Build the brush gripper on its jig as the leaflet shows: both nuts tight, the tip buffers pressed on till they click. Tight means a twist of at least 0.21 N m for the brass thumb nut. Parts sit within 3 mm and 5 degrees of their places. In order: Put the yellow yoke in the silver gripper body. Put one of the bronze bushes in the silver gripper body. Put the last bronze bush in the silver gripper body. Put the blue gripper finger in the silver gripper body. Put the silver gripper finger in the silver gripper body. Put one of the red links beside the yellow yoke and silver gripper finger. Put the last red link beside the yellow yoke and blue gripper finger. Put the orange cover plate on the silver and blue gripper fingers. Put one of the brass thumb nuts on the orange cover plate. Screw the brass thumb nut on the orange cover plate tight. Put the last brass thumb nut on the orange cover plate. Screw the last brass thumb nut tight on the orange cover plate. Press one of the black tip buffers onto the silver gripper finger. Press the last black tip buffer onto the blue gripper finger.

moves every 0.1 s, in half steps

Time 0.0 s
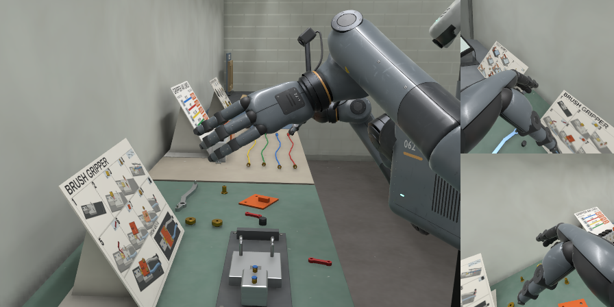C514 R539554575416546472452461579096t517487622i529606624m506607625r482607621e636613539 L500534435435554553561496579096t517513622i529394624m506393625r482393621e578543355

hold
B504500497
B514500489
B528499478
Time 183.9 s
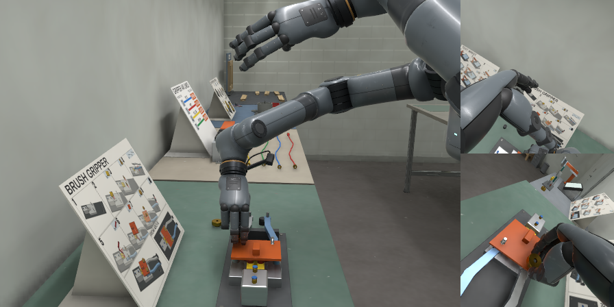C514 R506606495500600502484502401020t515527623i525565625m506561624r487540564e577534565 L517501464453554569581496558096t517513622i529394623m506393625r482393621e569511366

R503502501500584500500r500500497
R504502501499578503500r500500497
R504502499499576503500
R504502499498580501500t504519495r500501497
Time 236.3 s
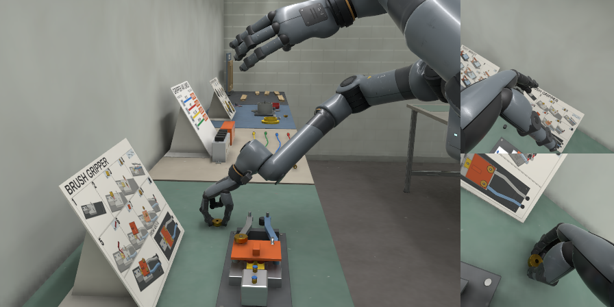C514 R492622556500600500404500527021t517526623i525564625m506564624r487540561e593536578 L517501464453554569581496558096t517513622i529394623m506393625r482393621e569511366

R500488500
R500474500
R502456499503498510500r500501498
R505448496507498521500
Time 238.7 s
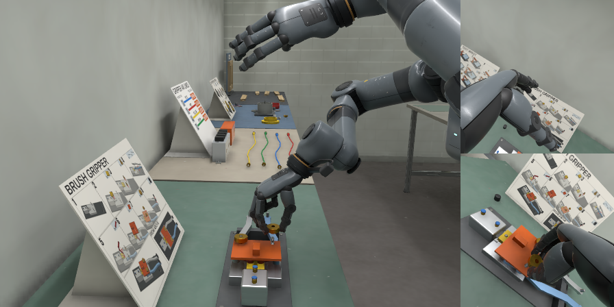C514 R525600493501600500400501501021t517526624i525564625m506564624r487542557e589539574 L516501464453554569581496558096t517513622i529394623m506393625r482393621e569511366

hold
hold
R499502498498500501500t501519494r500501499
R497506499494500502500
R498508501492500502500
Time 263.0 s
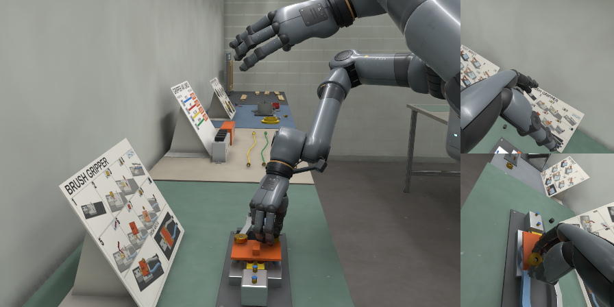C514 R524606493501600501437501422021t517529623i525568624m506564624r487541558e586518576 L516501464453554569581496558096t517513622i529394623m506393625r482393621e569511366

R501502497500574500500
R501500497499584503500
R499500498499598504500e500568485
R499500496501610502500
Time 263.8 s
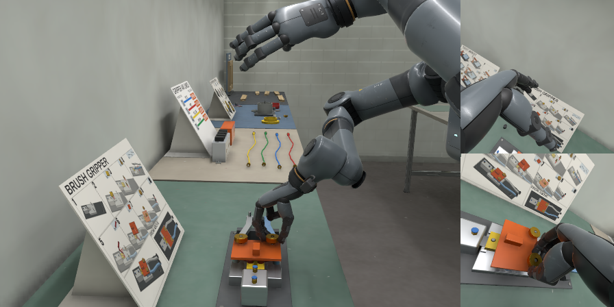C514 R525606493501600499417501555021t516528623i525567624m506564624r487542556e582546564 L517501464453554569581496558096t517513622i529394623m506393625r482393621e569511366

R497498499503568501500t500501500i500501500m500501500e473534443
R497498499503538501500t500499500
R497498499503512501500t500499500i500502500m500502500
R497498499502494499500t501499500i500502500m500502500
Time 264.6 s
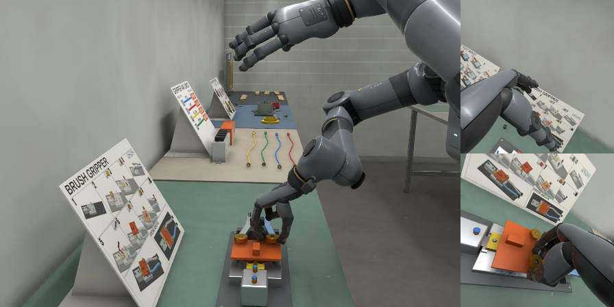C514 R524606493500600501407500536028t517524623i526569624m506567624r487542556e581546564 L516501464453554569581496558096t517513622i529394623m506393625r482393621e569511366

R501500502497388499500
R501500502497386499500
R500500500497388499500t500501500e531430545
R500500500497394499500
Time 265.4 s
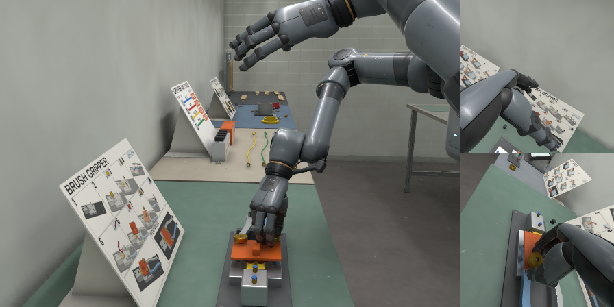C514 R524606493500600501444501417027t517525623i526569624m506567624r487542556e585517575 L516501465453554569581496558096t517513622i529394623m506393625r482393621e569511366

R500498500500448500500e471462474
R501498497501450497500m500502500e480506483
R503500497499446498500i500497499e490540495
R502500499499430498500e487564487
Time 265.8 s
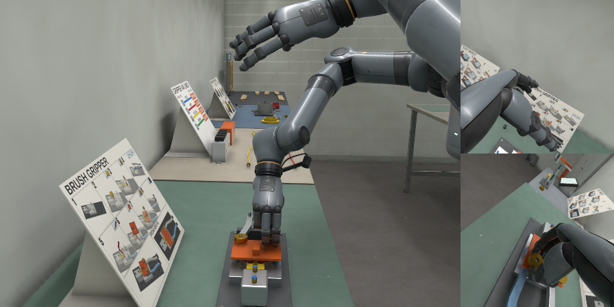C514 R524606493499600501486501401027t517525623i525568624m506568624r487542556e581516572 L517501464453554569581496558096t517513622i529394623m506393625r482393621e569511366

R500498500499414498500i500499500
R499496498497400499500
R499498498499394498500i500502501m500500501r500499505
R499498498499410498500t500503501m500501501r500498510e452520436
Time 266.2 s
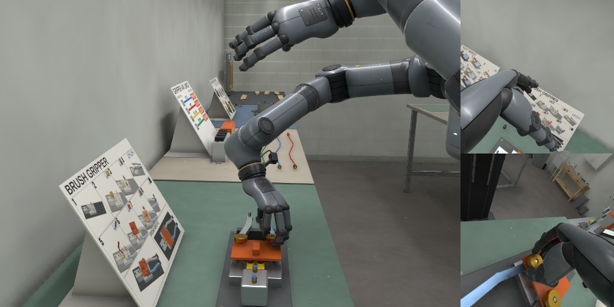C514 R524606492500600499555500416028t517524623i526569625m506568624r487541559e574527563 L516501464453554569581496558096t517513622i529394623m506393625r482393621e569510366

R500500500501440497500i500502500
R499500503502470499500t500501500i500499500m500499500
R501500502t500508498i500495499m500495499r500501500
R500500500503510501500t501515495i499492498m500492497r500500497
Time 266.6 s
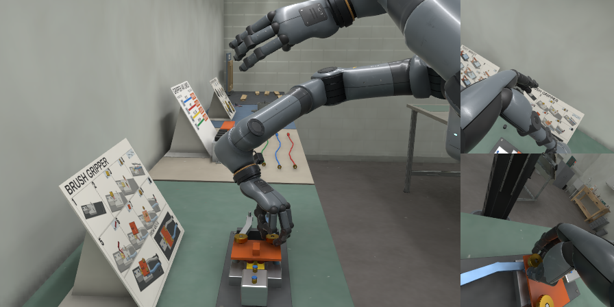C514 R524606493500600500570500428024t517526623i525568624m506566624r487540565e569528556 L516501465453554569581496558096t517513622i529394623m506393625r482393621e569511366

R500500500503526501500t501517495i499492498m500492497
R502500499503554501500t502517495i499492498m500492497r500500497
R502500499501586502500r500500497e542476560
R503500501501600502500
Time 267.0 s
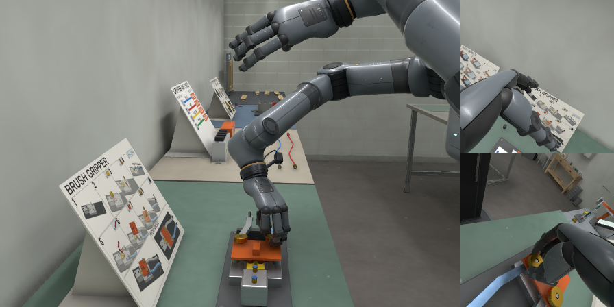C514 R524606493500600501528501404022t517528623i525566624m506565624r487540561e575526564 L516501465453554569581496558096t517513622i529394623m506393625r482393621e569511366

R501502502501598502500r500500497e544458551
R499502503501588502500e530448534
R499502503501572502500
R499502503501558502500r500501498
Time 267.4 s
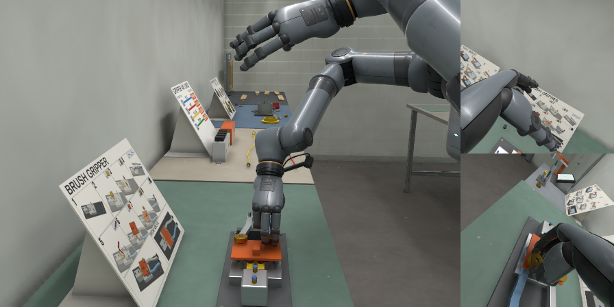C514 R524606493500600501469501405022t517528623i525566624m506565624r487540559e582516572 L517501464453554569581496558096t517513622i529394623m506393625r482393621e569511366

R499502503500554500500e514486512
R499502503500552500500
R500502500501560502500r500501499
R500502500501570502500
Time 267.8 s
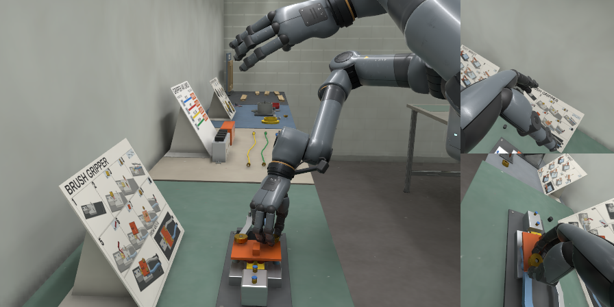C514 R525606493501600501433501425022t516528623i525566624m506565624r487542557e586519576 L516501464453554569581496558096t517513622i529394623m506393625r482393621e569511366

R498502501501578502500
R498500501501590502500
R498500501501604502500e494568481
R498500501501612502500
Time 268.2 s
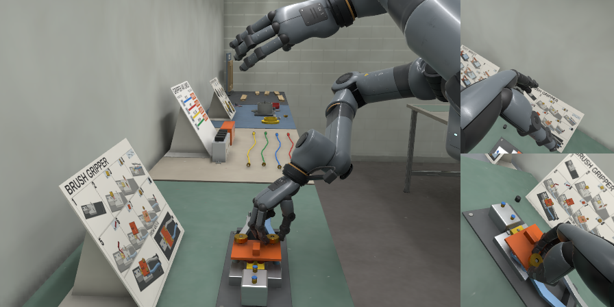C514 R525606493501600499401501485022t517528623i525566624m506565624r487542557e589533576 L516501464453554569581496558096t517513622i529394623m506393625r482393621e569511366

R496500501503614501500e459566444
R496500501503614501500
R499498503504612501500t502513497i499494499m500495499r500501500e456564422
R499498503504586499500t501506499i500498500m500498500
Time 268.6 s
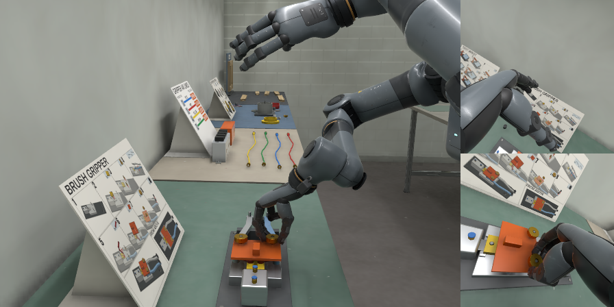C514 R525606493500600499421501561022t516527623i525566624m506565624r486543557e581547563 L516501464453554569581496558096t517513622i529394623m506393625r482393621e569511366

R499498503504554499500t501500500i500501500m500501500r500499500
R501498502504528499500t500499500i500502500r500499500
Rt501499500i500503500m500502500
Rm500502500
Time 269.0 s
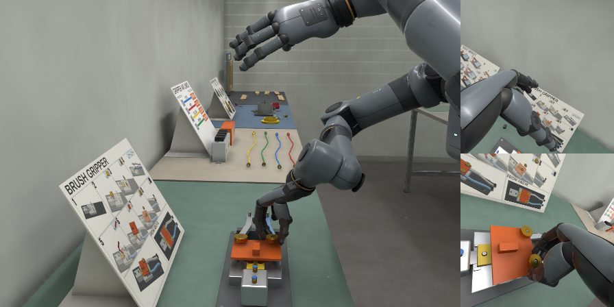C514 R524606493500600500433500574027t517524623i526569624m506567624r487542557e579552556 L516501464453554569581496558096t517513622i529394623m506393625r482393621e569511366

Ri500501500
Ri500499500
hold
Rt500501499
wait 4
R501500502500496500500
R501500502500484500500
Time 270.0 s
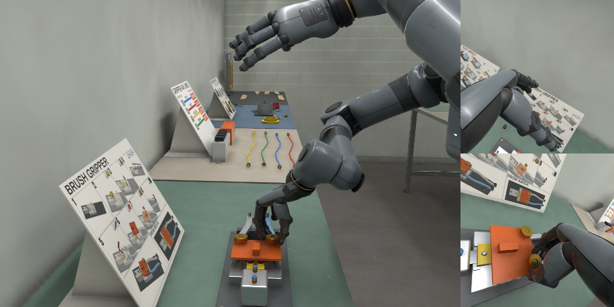C514 R524606493500600500432500573027t517524623i525568624m506568624r487542557e579552557 L516501464453554569581496558096t517513622i529394623m506393625r482393621e569511366

R501500502500468500500
R498500501498436501500e519458553
R499500503497404499500t499501500
R501498502497390499500
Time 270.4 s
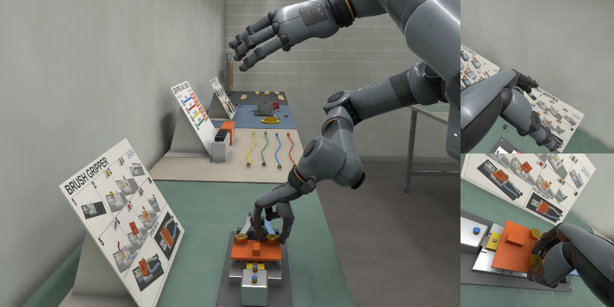C514 R524606493501600500407500536028t517524623i525568624m506568624r487542557e583544566 L516501464453554569581496558096t517513622i529394623m506393625r482393621e569511366

R501498502498388501500t499502500e544432566
R501500502498386501500
R500500500497388499500t500501500
R500500500497402499500
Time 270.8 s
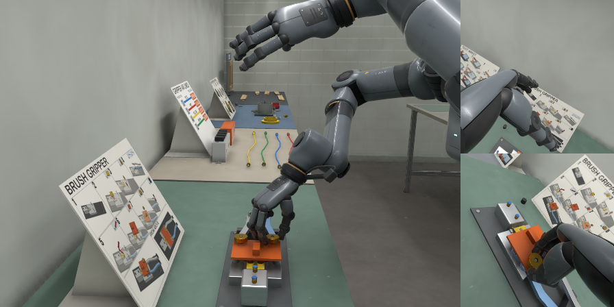C514 R525606493501600501411501455027t516525623i525568624m506568624r487542557e590530577 L516501465453554569581496558096t517513622i529394623m506393625r482393621e569511366

R500500500497416499500t501500500e485428499
R500500500497426499500i500498499
R499498503499436498500
R499498503499444498500e465448469
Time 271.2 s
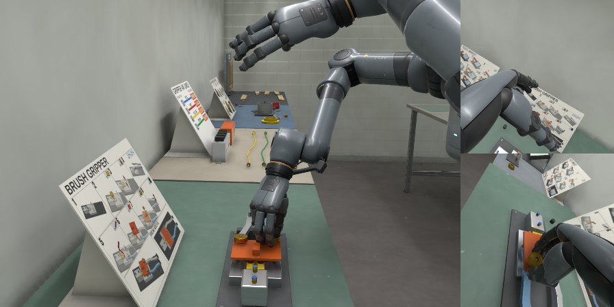C514 R524606493500600501448501415026t517525623i526569624m506566624r487542557e584515574 L516501465453554569581496558096t517513622i529394623m506393625r482393621e569511366

R500498500499448498500e479484481
R503498497499448498500i500496499e486522490
R505498496499436498500i500495499m500503500e491556492
R502500499499420498500m500501500
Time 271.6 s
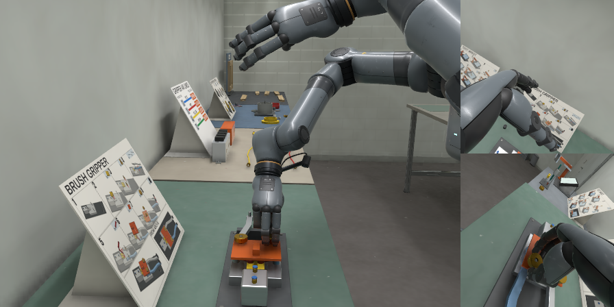C514 R524606493500600501486501401026t517525623i525568624m506568624r487542557e581518571 L516501464453554569581496558096t517513622i529394623m506393625r482393621e569511366

R500500500497408499500i500497500
R497496499497396499500m500499500
R499498498499398498500t500502501i500502501m500498501r500498510
R500498500502424499500t500500501i500504501m500496501e458514442
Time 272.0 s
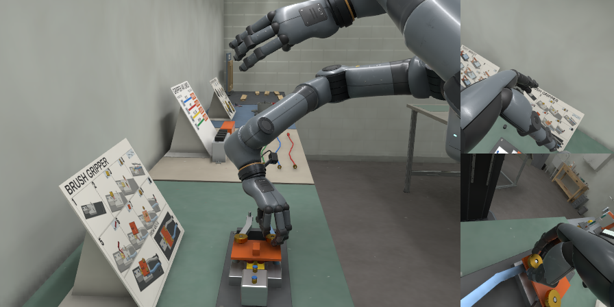C514 R524606493500600499555499416027t517525623i525567624m506568624r487541559e573528561 L516501464453555569581496558096t517513622i529394623m506393625r482393621e569511366

R498500501502454499500t500499500m500496500
Rm500495500
R501500502502502499500t500502500i500499500m500499500
R501500504503518501500t501508499i500496499m500498499r500501499
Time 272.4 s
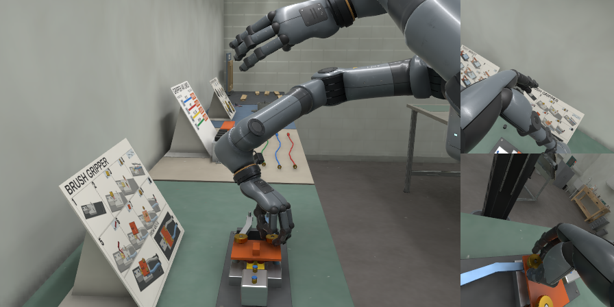C514 R524606492500600500569500428027t517524623i526571625m506564625r487540567e569528557 L516501464453554569581496558096t517513622i529394623m506393625r482393621e569511366

R501502504503538501500t501511498i500495499m500497498r500500497
R501502502500572500500i500495499m500495498e535482552
R501502502500596500500t501510497i500496499m500493497r500500497
R503502501501600502500t501512497i500495499m500492497r500500497
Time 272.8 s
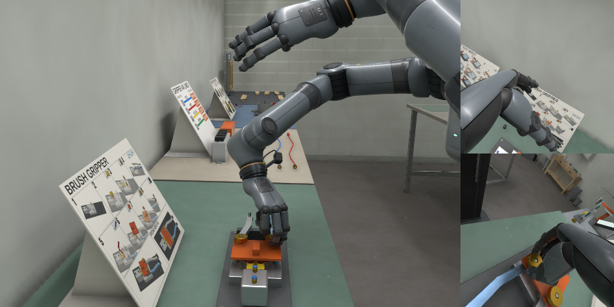C514 R524606493500600501529501404022t517527623i525568624m506565625r487540564e576525566 L516501464453554569581496558096t517513622i529394623m506393625r482393621e569511366

R501502504503594501500t501513497i500494499m500491497r500500497e540448546
R501502504501582502500t502515496i499493498r500500497
R501502502501566502500t502516496i499492498m500490496r500500497
R501502502500558500500e514476512
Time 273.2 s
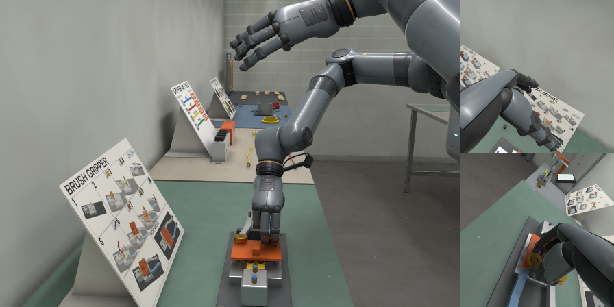C514 R524606493500600501470501405021t517528623i525567624m506565624r487540560e582516573 L517501464453554569581496558096t517513622i529394623m506393625r482393621e569511366

R501502502498554501500r500501498
R501502502499558503500r500501498
R502502499501568502500
R500502500501574502500
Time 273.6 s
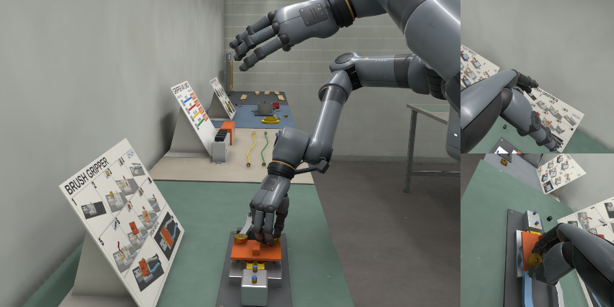C514 R524606493501600501432501426021t517528623i525567624m506564624r487541557e588521577 L516501464453554569581496558096t517513622i529394623m506393625r482393621e569511366

R500502500499584503500r500501499
R500500500499600503500e503566491
R498500501501610502500
R498500501501614502500
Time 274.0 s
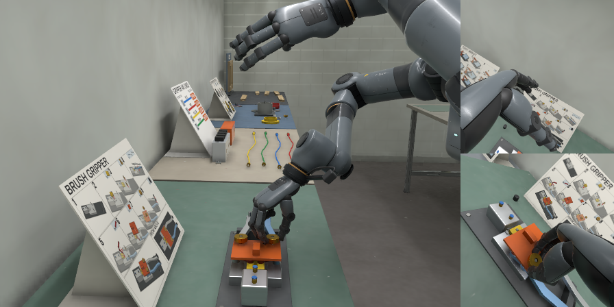C514 R525606493501600500401501487021t517528623i525567624m506564624r487542556e588536575 L517501464453554569581496558096t517513622i529394623m506393625r482393621e569511366

R498500501501614502500e456566434
R498500501503614501500
R498500501504596501500t501509498i500497499m500496499
R500500500504566501500t500501500i500501500m500501500e476536445
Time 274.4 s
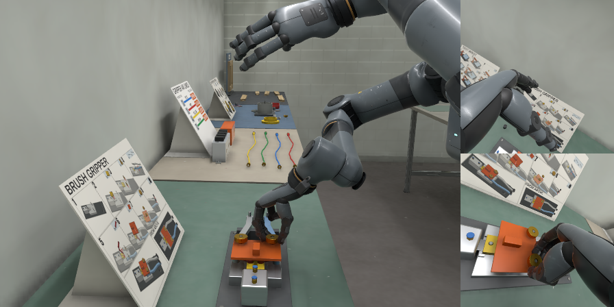C514 R525607493501600499421501561022t517527623i525566624m506564624r487542556e580549561 L516501464453554569581496558096t517513622i529394623m506393625r482393621e569511366

R500500500503538501500t500499500m500501500
R499500503t500499500i500502500m500501500
R501500502500494500500t501499500i500502500m500502500
R500500500500478500500t501499500i500502500
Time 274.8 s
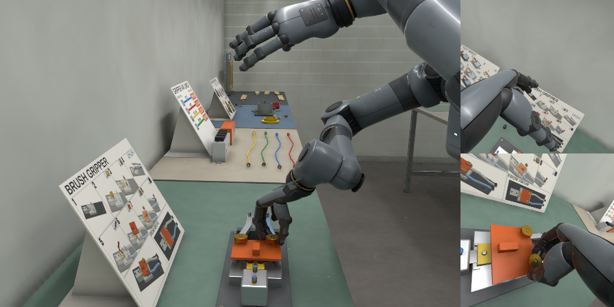C514 R525607493500600499431501572026t517525624i526569624m506566625r487542556e579551557 L516501464453554569581496558096t517513622i529394623m506393625r482393621e569511366

R498500501500452500500i500501500
R498498501500418500500i500499500e524450562
R500498500500396500500m500502500r500500501
R501500502498388501500
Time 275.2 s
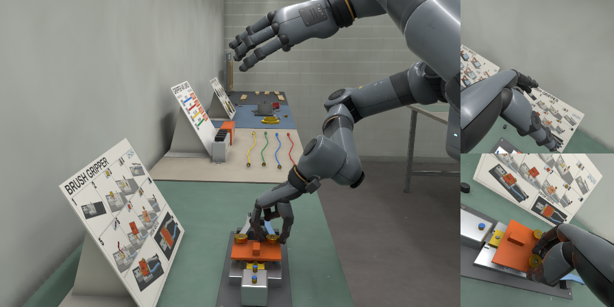C514 R524607493501600501404500526029t517523624i526569624m506568625r487542557e584542568 L516501464453554569581496558096t517513622i529394623m506393625r482393621e569511366

R501500502497386499500t499500499e542430560
R502500499497386499500
R500500500497394499500r500499502
R500500500497410499500
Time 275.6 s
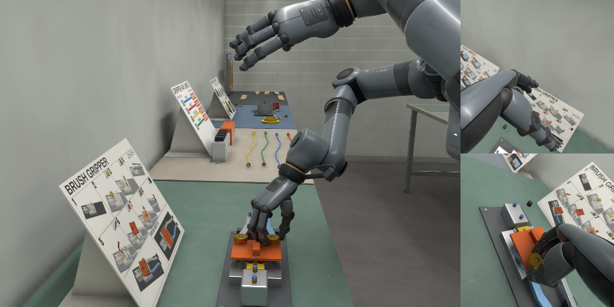C514 R525607493500600501415501447029t516523623i526569624m506569625r487542558e590529577 L516501465453554569581496558096t517513622i529394623m506393625r482393621e569511366

R500500500497418499500r500499502e476426491
R501500502497428499500
R499498504499440498500m500501500
R500498500499448498500i500499500e471462474
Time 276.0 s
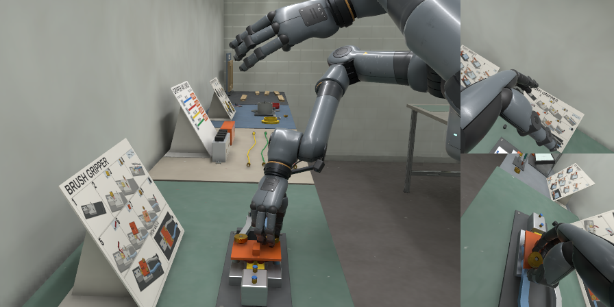C514 R524606493500600500453500412029t516523623i526571624m506567624r487541560e583513573 L516501465453554569581496558096t517513622i529394623m506393625r482393621e569511366

R501500497499448498500m500504501e486508488
R503500495499442498500i500497500m500505501e492544494
R501500497499428498500i500497500e485564486
R501498497499412498500m500500499
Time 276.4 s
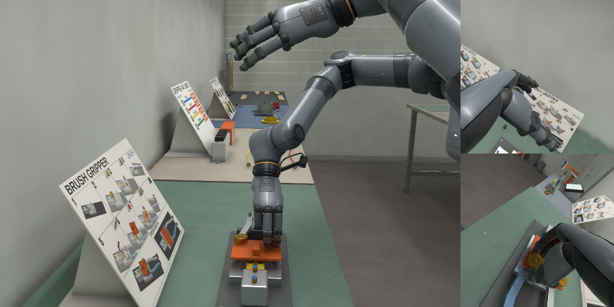C514 R524606493499600501495500400030t516523623i526569625m506571625r487541560e580520571 L517501464453554569581496558096t517513622i529394623m506393625r482393621e569511366

R499498498499400498500i500499500m500499500
R499496498499394498500t500500501m500498500r500499507
R499498498499412498500t500503501m500496500e455520437
R500498500501442497500t500504501m500495500
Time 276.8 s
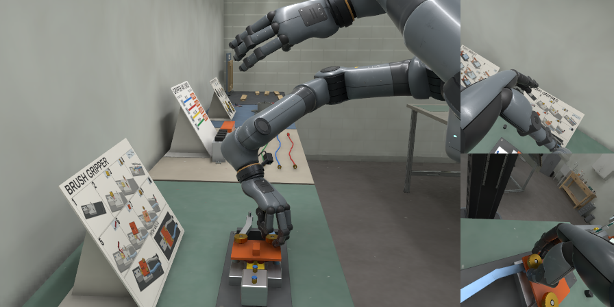C514 R524606492499600499561500421028t516524624i525568625m506569624r487540565e571528559 L516501464453554569581496558096t517513622i529394623m506393625r482393621e569511366

R501500502502472499500t500505500m500495500
R501500502502494499500t500501500m500495500
R501500502502512499500m500498500
R501500502502528499500t501508498i500497499m500498499
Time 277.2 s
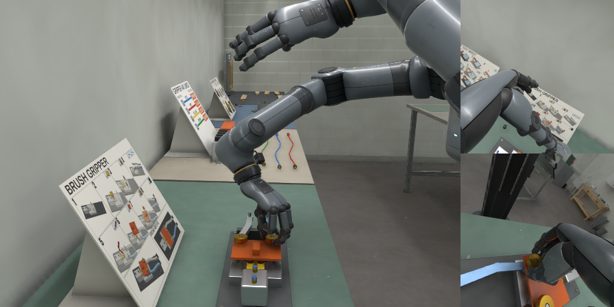C514 R524606492500600500568500426025t516525624i525568625m506565625r487540567e570528557 L516501464453554569581496558096t517513622i529394623m506393625r482393621e569511366

R501502502501558502500t502515496i499494498m500495497r500500497
R501502502501590502500t503521494i499491498m500491496e545474563
R503502503500600500500t503519495r500500497
R503502503501596502500r500500497e543458549
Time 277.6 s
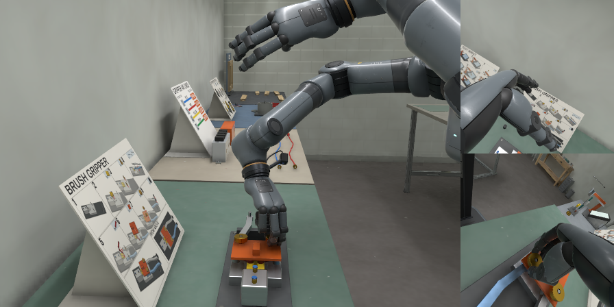C514 R524606493500600501518501402021t516529623i525568624m506564624r487540564e578524568 L516501465453554569581496558096t517513622i529394623m506393625r482393621e569511366

R503502501501588502500t503517495i499491498r500500497e530448534
R503502501500572500500r500500497
R501502502500560500500
R501502502500554500500r500501497
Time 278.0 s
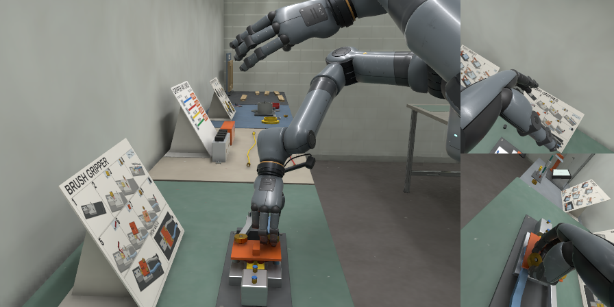C514 R524606493500600501464501407021t516529623i525568625m506564624r487540560e583515573 L516501464453554569581496558096t517513622i529394623m506393625r482393621e569511366

R502502499499556503500
R504502499501564502500
R502502499501572502500r500501499
R501502497501578502500e522562510
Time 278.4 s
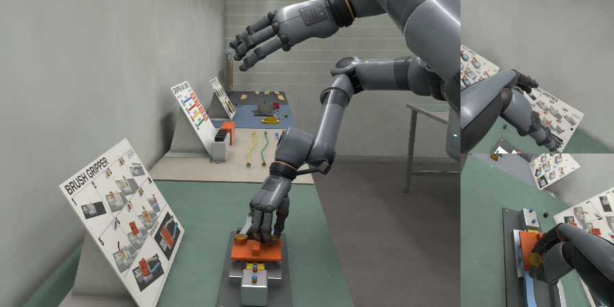C514 R524606493501600501426501433021t516529623i525568625m506564624r487541558e589524577 L516501465453554569581496558096t517513622i529394623m506393625r482393621e569511366

R499500498499592503500
R499500498501606502500i499490497r500501499
R499500498501612502500e471570457
R497500499501614502500
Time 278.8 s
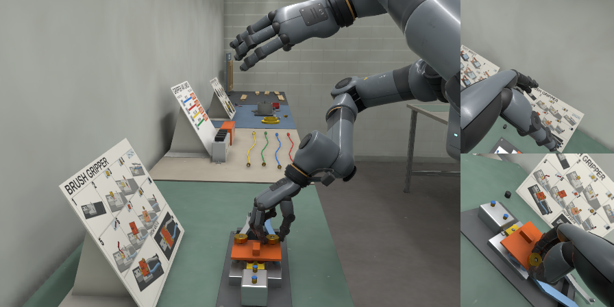C514 R525607493501600499400501500021t516528623i525567624m506564624r486542557e587538573 L517501465453554569581496558096t517513622i529394623m506393625r482393621e569511366

R497500499503614501500e453564427
R497498499504606501500t503513497i500494499m500496499
R497498499504578501500t501504500i500499500m500499500
R498498501503550501500t501500500i500501500m500501500
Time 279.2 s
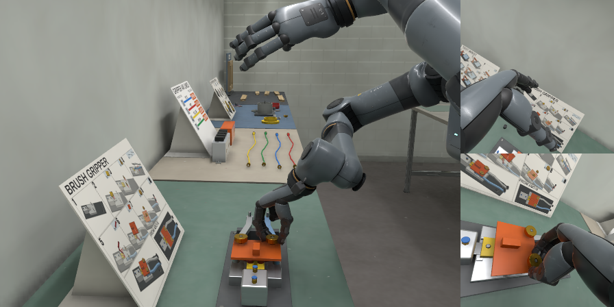C514 R525607493501600499425501566022t515527624i525567624m506564624r486543557e580550559 L516501464453554569581496558096t517513622i529394623m506393625r482393621e569511366

R500500500503524501500t500499500i500502500m500501500
R500500500i500503500m500502500
Rt501499500i500503500m500503500
R498500501500500500500i500501500
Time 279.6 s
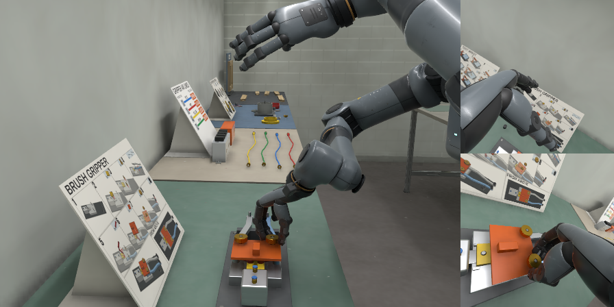C514 R525607493500600500433500574027t515524624i526570624m506566624r486543557e579552556 L516501464453554569581496558096t517513622i529394623m506393625r482393621e569511366

Ri500499500
R500500500500498500500t501500499
R500500500500494500500t501500499
R500500500500482500500e500484515
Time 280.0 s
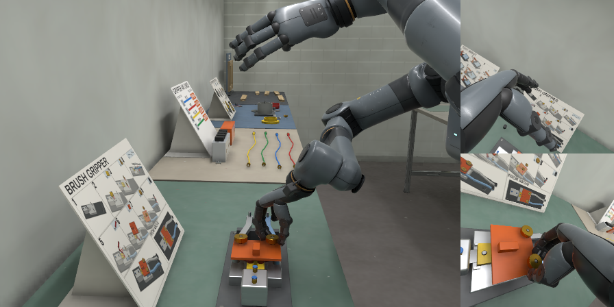C514 R524607493500600500431500573028t516524623i526569624m506568624r486543557e579552557 L516501464453554569581496558096t517513622i529394623m506393625r482393621e569511366

R500500500500466500500
R500500500500440500500
R501500502497416499500
R501498502497404499500e537438570
